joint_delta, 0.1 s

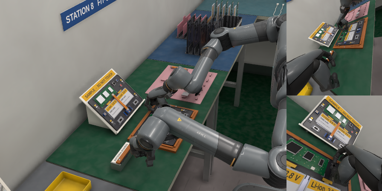R joints 69 25 -82 94 33 -86 102, 582 65 17, 2 0 -100, 98 -22 2, 2, tips 17 33 108, 25 58 110, 6 45 64, -14 43 57. L joints -2 67 11 106 91 -74 -36, 501 428 76, 0 -1 -100, -70 71 0, 9, tips 17 -28 107, 26 -64 109, 6 -44 74, -13 -40 66. Torso joints 587. Base. Camera 184 1219 869, 31 -79 -53, -94 -34 -5

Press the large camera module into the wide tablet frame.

R490493491485491512502499t502513494i499487493m500500500r500500500 L506500495495499500499501t500500500i500500500m500500500r500500500 B500500500
